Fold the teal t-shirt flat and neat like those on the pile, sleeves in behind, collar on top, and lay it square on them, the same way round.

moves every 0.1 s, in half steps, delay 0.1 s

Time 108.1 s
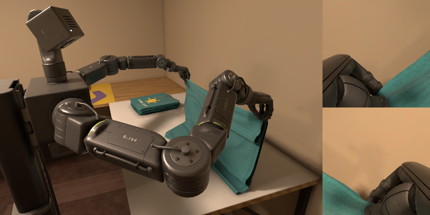C522 R578575407537593510589462525000t512532605i518544606m506545606r489539603l477540592e505567333 L534581559536593511411538474000t514468605i518455606m507456606r490461602l477460592e425548531

R531530509 L521532506503500494500
R533532510503500494500 L521536506
R529534509501500494500 L519536506503500494500
R523536506 L515536506
R508532501 L504530502
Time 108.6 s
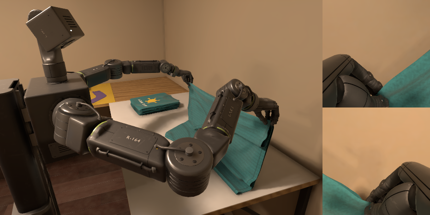C522 R585581409539591511588459525000t512532605i518544606m506545606r489539603l477540592e507570337 L540588561539591512412541475000t514468605i518455606m507456606r490461602l477460592e430553528

R490526497500500502500 L492524497500500500500
R471522491500500504500 L475518491500500504500
R457520487499500508500 L461514488497500506500e472486517
R453520485497500508500 L455514485497500506500e466476519
R453524485497500508500e488496477 L453518485497498506500e464478518
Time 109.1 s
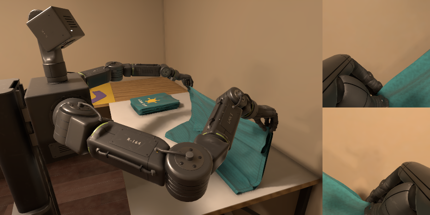C522 R584587409538592511588460525000t512532605i518544606m506545606r489539603l477540592e506572335 L539593561539591511412540475000t514468605i518455606m507456606r490461602l477460592e429555529

R459526488497500508500 L457520485497500508500e468486515
R461526488 L461520486497500508500e472494513
R465526488499500506500 L463520488497500508500e477498512
R465526488499500506500 L465522486499500506500
R467528488499500506500 L467522488499500506500
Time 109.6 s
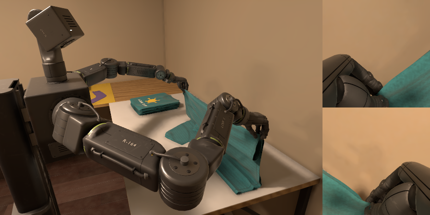C522 R576592407534593509590464526000t512532605i518544606m506545606r489539603l477540592e503571330 L531597558535593510410536474000t514468605i518455606m507456606r490461602l477460592e422552532

R467528488497500506500 L469524489499500506500
R469528491497500506500 L471524491497500506500
R471528491497500506500 L473524491497500506500
R475526491499500506500 L475524491497500506500
R475526491499500506500 L477524492497500506500
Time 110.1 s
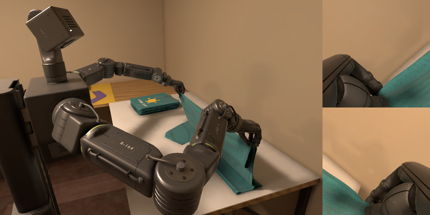C522 R570599404530595508591469526000t512532605i518544606m506545606r489539603l477540592e500572326 L525602556531595509409532474000t514468605i518455606m507456606r490461602l477460592e418552534

R477526492 L479524492499500506500
R479524494498500504500 L481522492
R485516494 L485514494500500504500
L490506497
hold
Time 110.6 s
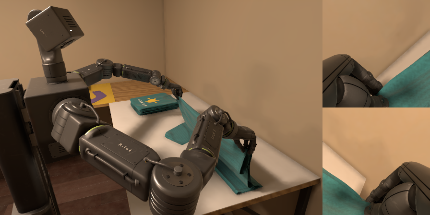C522 R565604403527596507592472526000t512532605i518544606m506545606r489539603l477540592e499573324 L521607555527596509408528474000t514468605i518455606m507456606r490461602l477460592e415553535

hold
R498498500
hold
hold
hold
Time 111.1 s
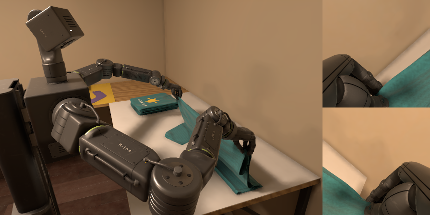C522 R565605403527596507592472526000t512532605i518544606m506545606r489539603l477540592e498573324 L521608555526596508408528474000t514468605i518455606m507456606r490461602l477460592e415553535

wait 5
R490498497500500502500 L490500497
R483500494 L483500494
R473500491500500504500 L475500491498500502500
R467500490500500504500 L471500489498500504500
R465500488500500504500 L467500488
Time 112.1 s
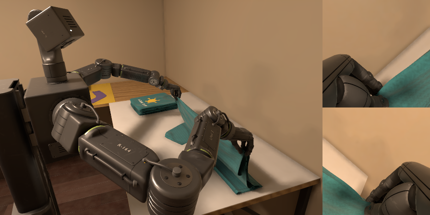C522 R563605402526596507593473526000t512532605i518544606m506545606r489539603l477540592e498573323 L519608555526596508408528474000t514468605i518455606m507456606r490461602l477460592e414553536

R463500488499500506500 L465500488497500506500
R461502488499500506500 L463502488
R461502488499500506500 L463500486497500506500
R461502488497500506500 L463502488
R463500488 L465500488500502504500
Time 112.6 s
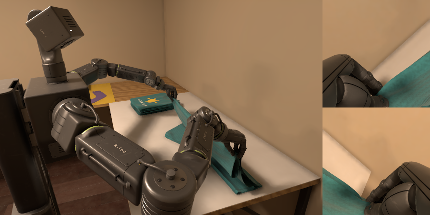C522 R555605400522597507594477526000t512532605i518544606m506545606r489539603l477540592e495572320 L512608552523597506407524473000t514468605i518455606m507456606r490461602l477460592e408552538

R467500488498500504500 L469500491498502504500
R471500491500500504500 L475500491
L483500494498500504500
hold
hold
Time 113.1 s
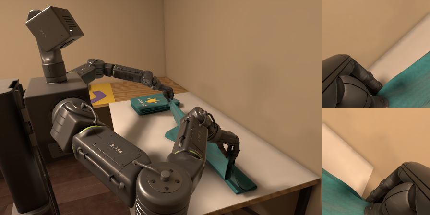C522 R550606398520598506594479526000t512532605i518544606m506545606r489539603l477540592e493570317 L507609550521598505406521474000t514468605i518455606m507456606r490461602l477460592e403552539

hold
hold
R496498498
hold
hold
